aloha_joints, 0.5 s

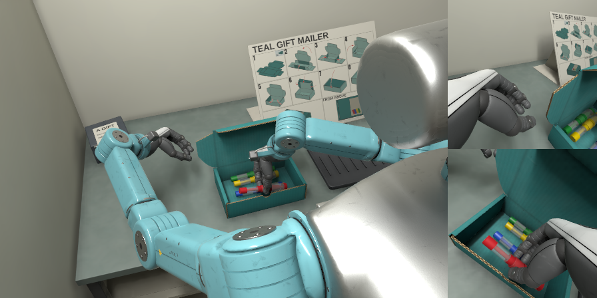R joints 60 -2 -67 81 32 -89 71, 473 89 910, -26 15 -95, 96 1 -26, 15, tips 15 28 124, 21 58 125, 4 59 124. L joints 51 24 -3 54 70 -80 -9, 607 257 964, -19 -68 -70, -97 24 2, 14, tips 15 -32 124, 21 -61 126, 4 -61 126. Torso joints 342. Base. Camera -176 326 1666, 73 -16 -67, -28 -96 -7
[0.895, 0.411, -0.045, 0.940, 1.215, -1.402, -0.159, 0.15, 0.015, -0.032, 0.124, 0.021, -0.061, 0.126, 0.004, -0.061, 0.126, 1.043, -0.026, -1.161, 1.409, 0.553, -1.547, 1.237, 0.16, 0.015, 0.028, 0.124, 0.021, 0.058, 0.125, 0.004, 0.059, 0.124, 0.342, 0.000, 0.000, 0.000]

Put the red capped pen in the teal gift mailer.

[0.903, 0.409, -0.047, 0.923, 1.215, -1.400, -0.167, 0.15, 0.015, -0.032, 0.124, 0.021, -0.062, 0.126, 0.004, -0.061, 0.126, 1.062, -0.027, -1.239, 1.280, 0.620, -1.419, 1.233, 0.00, 0.017, 0.042, 0.121, 0.020, 0.046, 0.121, 0.004, 0.057, 0.123, 0.342, 0.000, 0.000, 0.000]
